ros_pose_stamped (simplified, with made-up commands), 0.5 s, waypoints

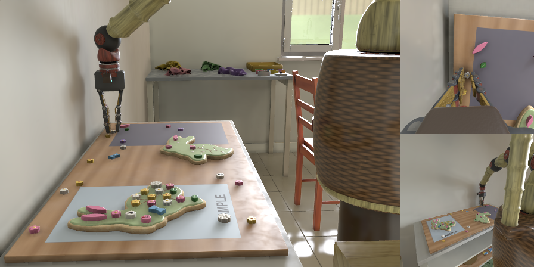R 843 -52 36, 1 -1 -100, -88 -48 0, 16. Base. Camera 118 1092 353, 33 -91 -25, -94 -34 -1
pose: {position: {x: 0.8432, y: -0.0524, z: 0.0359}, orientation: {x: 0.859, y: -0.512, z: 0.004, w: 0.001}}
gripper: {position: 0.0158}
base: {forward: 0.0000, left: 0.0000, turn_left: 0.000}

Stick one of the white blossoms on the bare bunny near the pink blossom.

pose: {position: {x: 0.8430, y: -0.0525, z: 0.0474}, orientation: {x: 0.859, y: -0.512, z: 0.003, w: 0.001}}
gripper: {position: 0.0097}
